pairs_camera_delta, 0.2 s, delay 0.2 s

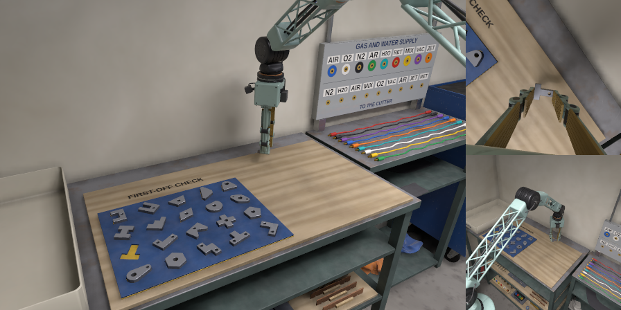R 124 -41 1281, -1 89 46, 29 -44 85, 51. Base. Camera 1485, 0 -89 -45

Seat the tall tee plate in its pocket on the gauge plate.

position x=-77 y=+43 z=-89 rotation rx=-0.1 ry=-2.6 rz=-1.7 grip=-8 | base forward=+0 left=+0 turn_left=+0.0
